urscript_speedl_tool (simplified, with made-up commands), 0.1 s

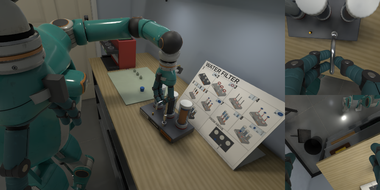R -132 221 163, 0 100 0, 4 0 100, 126, tips 0 -75 146, 12 74 147, -12 74 147. L 99 381 534, 1 100 5, 57 3 -82, 4, tips 0 11 145, 12 -10 147, -12 -10 146. Base. Camera 571, 3 56 83, 100 -5 0

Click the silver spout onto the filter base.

right: speedl(in_tool([0.000, 0.000, 0.000, 0.00, 0.00, 0.00]), a=5)
right: rq_move(0)
right: set_thumb([0.000, 0.000, 0.000])
right: set_index([0.000, 0.000, 0.000])
right: set_middle([0.000, 0.000, 0.000])
left: speedl(in_tool([0.001, 0.000, 0.022, 0.00, 0.00, 0.00]), a=5)
left: rq_move(255)
left: set_thumb([0.000, 0.000, 0.000])
left: set_index([0.000, 0.000, 0.000])
left: set_middle([0.000, 0.000, 0.000])
set_base([0.000, 0.000, 0.00])
